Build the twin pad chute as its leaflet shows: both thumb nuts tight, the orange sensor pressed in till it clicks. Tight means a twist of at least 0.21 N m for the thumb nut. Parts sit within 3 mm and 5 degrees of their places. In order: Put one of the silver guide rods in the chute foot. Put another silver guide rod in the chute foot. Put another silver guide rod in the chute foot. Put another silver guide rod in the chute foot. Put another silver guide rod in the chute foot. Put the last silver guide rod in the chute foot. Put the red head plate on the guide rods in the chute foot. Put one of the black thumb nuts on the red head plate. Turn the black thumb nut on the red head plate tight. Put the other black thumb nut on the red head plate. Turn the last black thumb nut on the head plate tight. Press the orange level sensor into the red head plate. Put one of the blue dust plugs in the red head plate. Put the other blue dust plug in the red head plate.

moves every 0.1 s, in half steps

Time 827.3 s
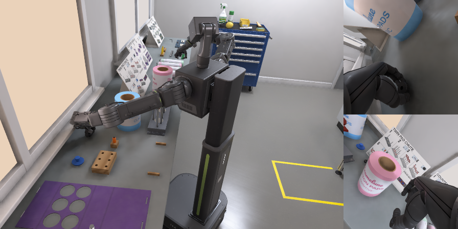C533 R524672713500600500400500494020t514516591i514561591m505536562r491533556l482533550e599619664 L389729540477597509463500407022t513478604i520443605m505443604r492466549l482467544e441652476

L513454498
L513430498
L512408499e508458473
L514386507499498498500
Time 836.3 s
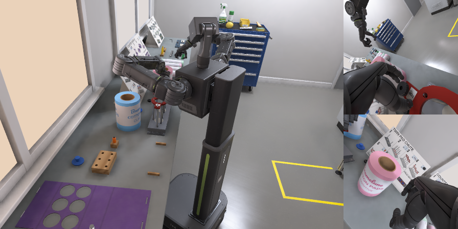C533 R524672713500600500400500494020t514516591i514561591m505536562r491533556l482533550e599619664 L495684627496600501456500410046t513490604i520432605m505432605r491466555l482467550e444622547

L508496523r500500501
L505496526
L498496526
L497498524
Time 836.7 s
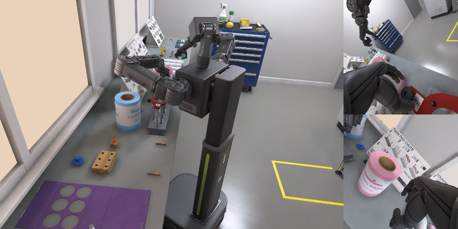C533 R525672713500600500400500494020t514516591i514561591m505536562r491533556l482533550e599619664 L496683631500600499456499410051t514495604i520432605m505432605r491466555l482467550e445625549

L499498527t499495500
L502500521t498492500
Lt499489500
L505498504t501487500
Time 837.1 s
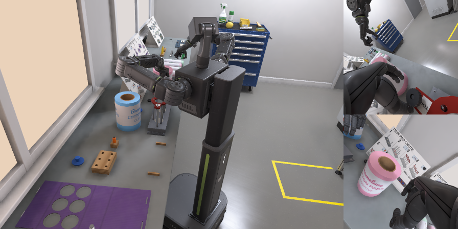C533 R524672713500600500400500494020t514516591i514561591m505536562r491533556l482533550e599619664 L495684635500600499455499410052t509497604i520432605m505432605r491466555l482467550e446626552

Lt503487500
Lt505487500
Lt507487500
Lt508488500
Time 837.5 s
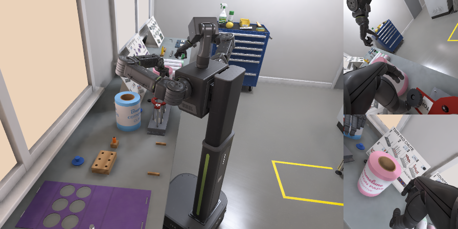C533 R524672713500600500400500494020t514516591i514561591m505536562r491533556l482533550e599619664 L495683635500600500455500411046t507490604i520432605m505432605r491466555l482467550e446626552

Lt509490500
Lt510491500
Lt511493500
L511498498t511496500
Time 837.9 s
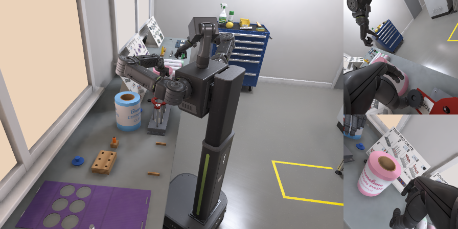C533 R524672713500600500400500494020t514516591i514561591m505536562r491533556l482533550e599619664 L496683635500600500455500411039t509483604i520432605m505432605r491466555l482467550e446626552

L515498505t510499501
L524498511t511500501
L531498511t512500500e518494524
L533498502t513500500
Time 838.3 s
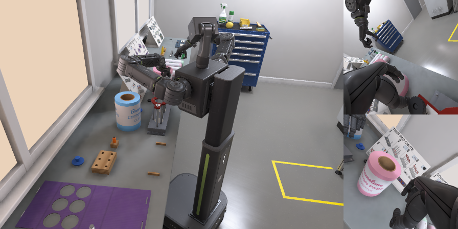C533 R524672713500600500400500494020t514516591i514561591m505536562r491533556l482533550e599619664 L499683638500600500455500411038t514483604i520432605m505432605r491466555l482467550e448626555

L531498492t512504500
L521498481t506506500
L511498476t495505500
L503500472t492504500
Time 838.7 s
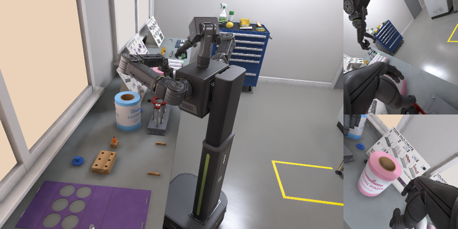C533 R525672713500600500400500494020t514516591i514561591m505536562r491533556l482533550e599619664 L502683635500600500455500410044t520488604i520432605m505432605r491466555l482467550e449624555

L497500471t492502500
L490500471t493504500
L482500473t493506500
L474500479t493507500
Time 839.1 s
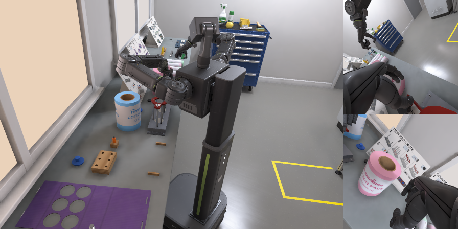C533 R525672713500600500400500494020t514516591i514561591m505536562r491533556l482533550e599619664 L501683631500600500456500410043t516487604i520432605m505432605r491466555l482467550e446623552

L471500488t492507500
L473500499t493505500
L481500510t493502499
L489500519
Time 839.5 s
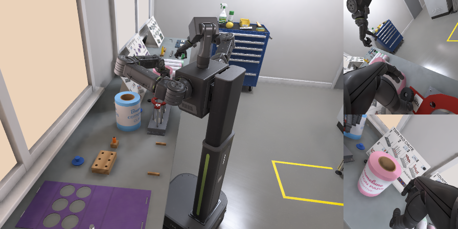C533 R524672713500600500400500494020t514516591i514561591m505536562r491533556l482533550e599619664 L496683631500600500456500410051t510495604i520432605m505432605r491466555l482467550e445624550

L497498524t497497499
L505498526t500495500e514500522
L512498526t501493500
L520498523t504492501
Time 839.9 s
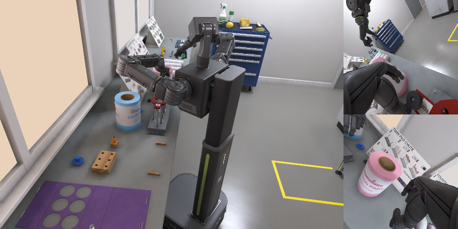C533 R524672713500600500400500494020t514516591i514561591m505536562r491533556l482533550e599619664 L497683636500600499455499410052t504496603i520432605m505432605r491466555l482467550e447625553

L527498516t506490501
L529498505t509489501
L529500493t511491501
L524500482t513495501
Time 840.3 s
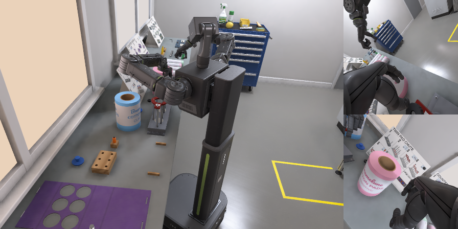C533 R525672713500600500400500494020t514516591i514561591m505536562r491533556l482533550e599619664 L501683637500600499455499411040t510484604i520432605m505432605r491466555l482467550e449625556

L516500473t510500501
L505498471t506502500
L496498469t500504500
L488500472t496505500
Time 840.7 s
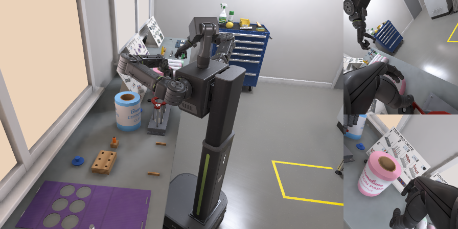C533 R525672713500600500400500494020t514516591i514561591m505536562r491533556l482533550e599619664 L502683633500600500456500410041t518485604i520432605m505432605r491466555l482467550e448623554

L483500475t494506500
L477500479t493507500
L473500489t492508500
L474500498t492506500
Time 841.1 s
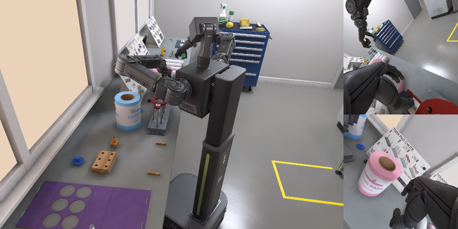C533 R525672713500600500400500494020t514516591i514561591m505536562r491533556l482533550e599619664 L499683630500600500456500410048t515492605i520432605m505432605r491466555l482467550e445624550

L479500509
L486500519t493500499
L495500525t496498499e510504519
L505498526t498495500e515500523
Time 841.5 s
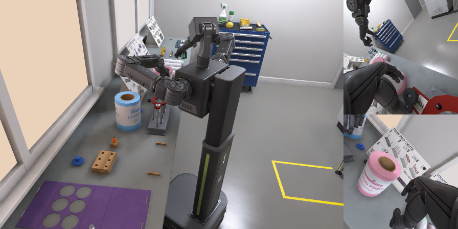C533 R524672713500600500400500494020t514516591i514561591m505536562r491533556l482533550e599619664 L496684634500600499456499410053t508497604i520432605m505432605r491466555l482467550e445625551

L514498524t500493500
L520498520t503491501
L527498516t506489501
L529498507t509488501
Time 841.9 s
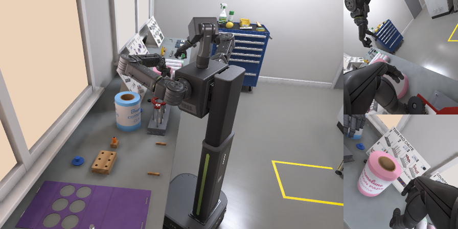C533 R524672713500600500400500494020t514516591i514561591m505536562r491533556l482533550e599619664 L498684637500600499455499411048t503492603i520432605m505432605r491466555l482467550e448625555

L530500495t512490501
L524500482t513494501
L516500473t510498500
L505498471t506501500
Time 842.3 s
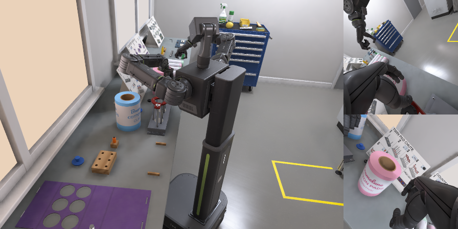C533 R525672713500600500400500494020t514516591i514561591m505536562r491533556l482533550e599619664 L503684635500600500455500411040t516484604i520432605m505432605r491466555l482467550e449624555

L495500470t500504500
L488500472t496505500
L483500475t494506500
L477500479t493508500
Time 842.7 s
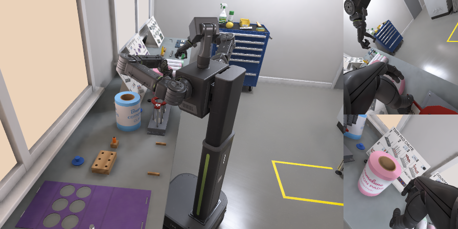C533 R525672713500600500400500494020t514516591i514561591m505536562r491533556l482533550e599619664 L501684631500600500456500410041t518486604i520432605m505432605r491466555l482467550e447623552

L472500487t492509500
L473500499t491507500
L478500510t491504500
L486500519t492500500e505504511
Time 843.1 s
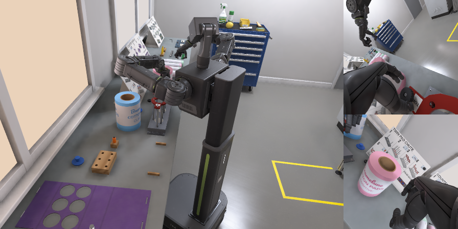C533 R524672713500600500400500494020t514516591i514561591m505536562r491533556l482533550e598619664 L496684631500600500456500410051t510496604i520432605m505432605r491466555l482467550e445624550

L497498524t496498500e510504519
L503498522t499496500e513500520
L504498514t501494500e510502515
Lt503491500
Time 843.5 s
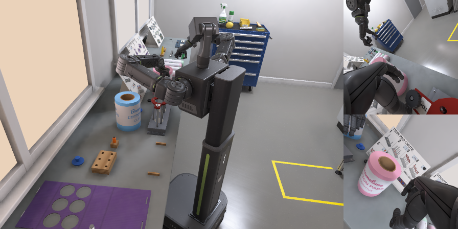C533 R524672713500600500400500494020t514516591i514561591m505536562r491533556l482533550e599619664 L496684635500600499456499410053t506498604i520432605m505432605r491466555l482467550e446624552

Lt505490501
Lt506489501
Lt507489500
Lt508489500
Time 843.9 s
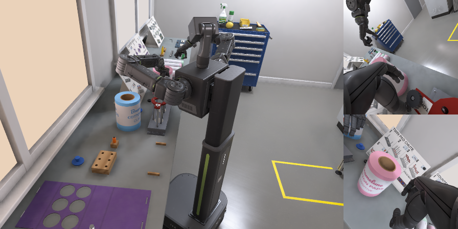C533 R524672713500600500400500494020t514516591i514561591m505536562r491533556l482533550e599619664 L496684635500600500455500411049t506493604i520432605m505432605r491466555l482467550e447624552

Lt509489500
Lt510490500
Lt511490500
L508498497t512491500
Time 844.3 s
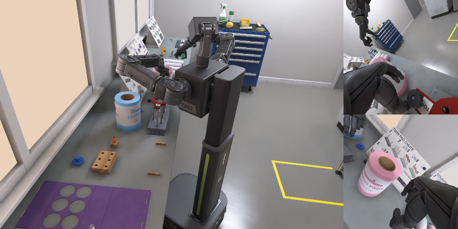C533 R524672713500600500400500494020t514516591i514561591m505536562r491533556l482533550e599619664 L496684635500600500455500411045t507489604i520432605m505432605r491466555l482467550e447624552

L514498503t513491500
L521496510t514493500
L529496512t515493500
L533498507t516495500
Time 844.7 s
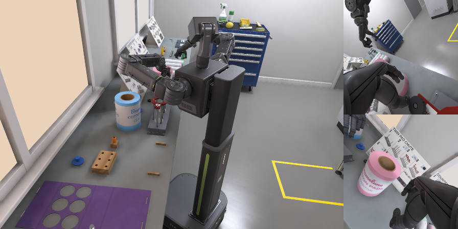C533 R524672713500600500400500494020t514516591i514561591m505536562r491533556l482533550e599619664 L499684638500600499455499411037t516481604i520432605m505432605r491466555l482467550e448624555

L531500496t513501500
L521498488t499506500
L511500481t492507501
L505500475t490507501
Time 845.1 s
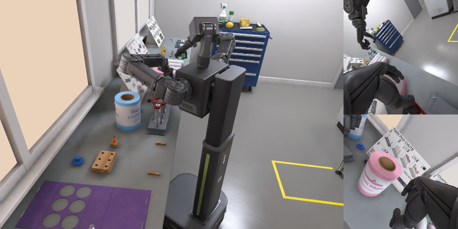C533 R525672713500600500400500494020t514516591i514561591m505536562r491533556l482533550e599619664 L502684636500600500455500410042t518487604i520432605m505432605r491466555l482467550e449624556

L502500470
L493498468t495505500
L485500469t496507500
L478500474t495509500
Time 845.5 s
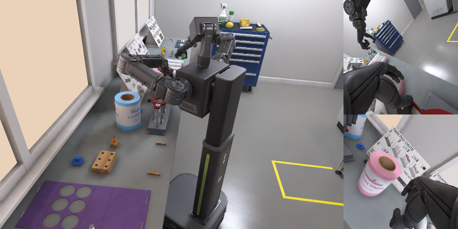C533 R525672713500600500400500494020t514516591i514561591m505536562r491533556l482533550e599619664 L502683632500600500456500410041t516485605i520432605m505432605r491466555l482467550e447623553

L472500483t494510499
L472500494t493509499
L476500507t492506499
L482500517t492502499
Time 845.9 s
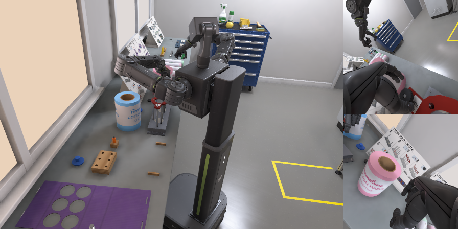C533 R524672713500600500400500494020t514516591i514561591m505536562r491533556l482533550e598619664 L497684631500600500456500410052t511496604i520432605m505432605r491466555l482467550e445624550

L493500522t495498500e509500513
L501498523t498496500e513500520
L509498525t500494500
L517498525t502491500
